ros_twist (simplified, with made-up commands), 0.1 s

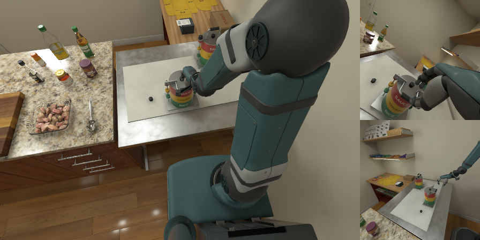R 511 105 328, 23 12 -97, 97 8 24, 32, tips 15 23 124, 24 70 125, 7 70 125. Base. Head -4 62. Camera 3 168 934, 47 -3 -88, -7 -100 0

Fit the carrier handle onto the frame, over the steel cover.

twist: {linear: {x: 0.073, y: -0.025, z: -0.180}, angular: {x: -0.04, y: -1.15, z: 0.08}}
gripper: {position: 0.032}
thumb: {thumb_x: 0.000, thumb_y: 0.000, thumb_z: 0.000}
index: {index_x: 0.000, index_y: 0.000, index_z: 0.000}
middle: {middle_x: 0.000, middle_y: 0.000, middle_z: 0.000}
cmd_vel: {linear: {x: 0.000, y: 0.000}, angular: {z: 0.00}}
head: {pan: 0.00, tilt: 0.00}
